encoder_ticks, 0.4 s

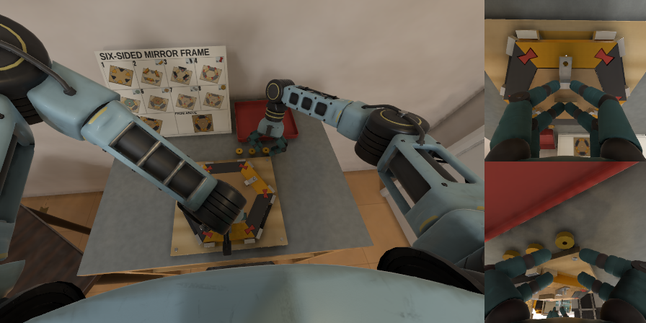R joints 71 21 -88 54 100 -89 148, 499 -121 25, -38 18 -91, -43 -90 0, 32, tips 19 -24 109, 19 24 109, -19 24 109, -19 -24 109. L joints 109 7 -122 134 -111 65 -140, 283 21 77, 26 0 -97, 0 100 0, 12, tips 19 13 131, 19 -15 130, -19 -8 129, -19 7 128. Torso joints 751. Base. Head -5 58. Camera 123 -7 587, 53 -5 -85, -9 -100 0
2860,2282,1044,2665,3186,1038,3727,32,19,-24,109,19,24,109,-19,24,109,-19,-24,109,3283,2128,659,3569,789,2792,459,12,19,13,131,19,-15,130,-19,-8,129,-19,7,128,751,0,0,2048,1990,2708

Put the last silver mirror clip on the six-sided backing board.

2860,2282,1044,2665,3186,1038,3726,32,19,-24,109,19,24,109,-19,24,109,-19,-24,109,3274,2124,649,3564,772,2794,478,0,19,8,129,19,-8,128,-19,-6,128,-19,5,128,751,0,0,2048,1991,2708
